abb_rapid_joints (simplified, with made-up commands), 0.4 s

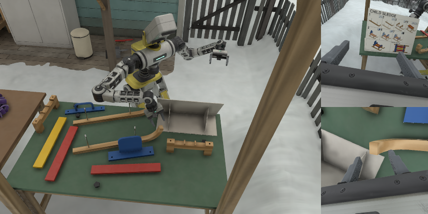R joints 74 72 -75 119 -95 75 60, 415 -262 153, 21 21 -95, -21 -94 -26, 62. L joints -21 40 59 108 124 -90 121, 316 404 265, 59 -78 -19, -80 -60 -3, 110. Torso joints 333. Base. Camera 1231 -961 1318, -54 47 -69, 64 77 2
T_ROB_R: MoveAbsJ [74.4,72.2,-75.4,119.1,-94.8,74.6,60.2], v10, fine, tool0;
T_ROB_R: g_MoveTo 61.6;
T_ROB_L: MoveAbsJ [-20.9,40.4,58.8,107.7,124.1,-89.7,121.4], v10, fine, tool0;
T_ROB_L: g_MoveTo 110.0;
Set_torso [333.5];
Set_base [0.0,0.0,0.0];

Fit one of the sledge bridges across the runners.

T_ROB_R: MoveAbsJ [74.1,63.3,-75.1,108.7,-96.7,71.8,40.5], v150, fine, tool0;
Set_base [-0.2,-0.1,0.0];
